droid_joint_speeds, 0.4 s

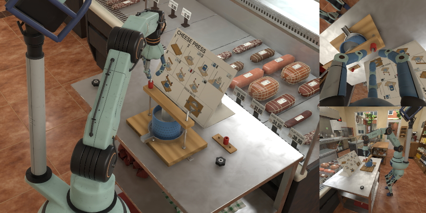R joints -23 31 73 -4 70 9, 526 221 261, -1 -2 -100, 96 27 -2, 32, tips 0 -24 146, 21 12 147, -21 12 147. Torso joints 283. Base. Camera -681 -740 1388, 61 46 -65, 63 -78 4

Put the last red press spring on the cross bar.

[0.30, 0.00, 0.17, 0.03, -0.19, -0.38, 0.77, 0.000, 0.000, 0.000, 0.003, 0.002, 0.000, 0.000, 0.000, 0.000, 0.000, 0.000, 0.000, 0.000]
